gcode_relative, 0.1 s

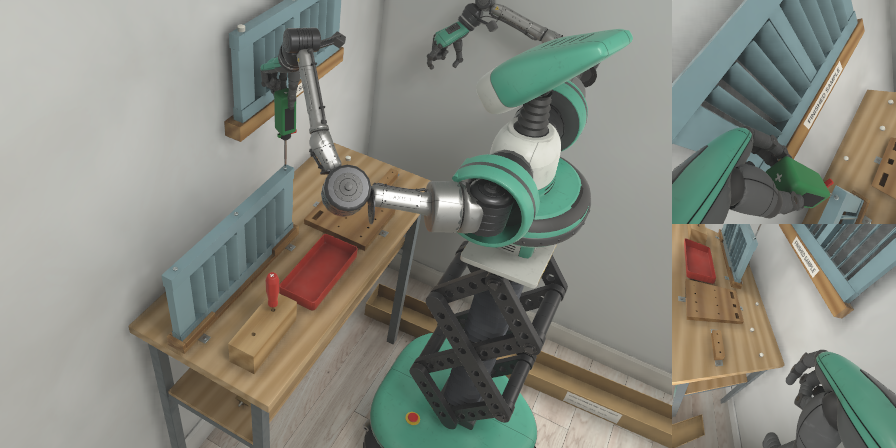R 402 -479 316, 0 0 -100, 70 71 0, 41, tips 16 9 116, 15 85 118, 6 43 74, -9 40 66, -21 39 59. L 564 153 463, -2 2 -100, -87 50 3, 36, tips 16 -25 128, 24 -76 127, 4 -76 127, -10 -40 66, -22 -40 59. Base. Camera -174 1272 1291, 34 -65 -68, -86 -50 6

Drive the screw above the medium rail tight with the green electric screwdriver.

T1 G91 G1 X0.0 Y0.0 Z0.0 A0.0 B0.0 C0.0 S40.3
T2 G91 G1 X-0.4 Y-0.2 Z-2.3 A0.0 B0.0 C0.0 S21.0
